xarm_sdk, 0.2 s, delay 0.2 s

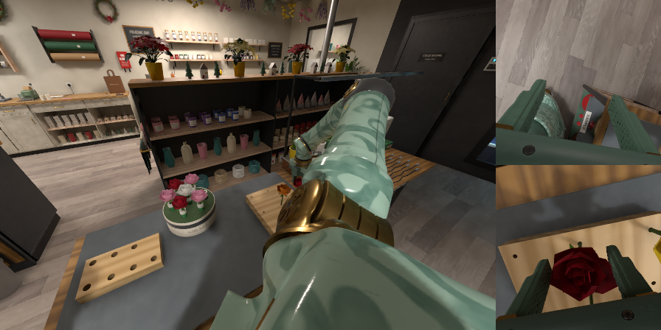R 108 -722 133, -6 -8 -99, -81 59 0, 62. L 364 256 332, 18 30 -94, 85 -52 0, 71. Base. Head -66 32. Camera 80 -82 617, 35 -77 -54, -91 -41 0
right.set_servo_cartesian([108.3, -722.3, 132.6, -179.8, -5.8, -126.2])
right.set_gripper_position(478)
left.set_servo_cartesian([363.6, 255.7, 332.3, -179.8, -20.7, 58.5])
left.set_gripper_position(548)
base.move(0.0, 0.0, 0.0)
head.move(-65.5, 32.4)

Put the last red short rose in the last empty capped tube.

right.set_servo_cartesian([108.2, -723.1, 133.2, -179.8, -5.8, -126.2])
right.set_gripper_position(456)
left.set_servo_cartesian([363.9, 255.7, 332.2, -179.8, -20.7, 58.4])
head.move(-65.5, 32.5)
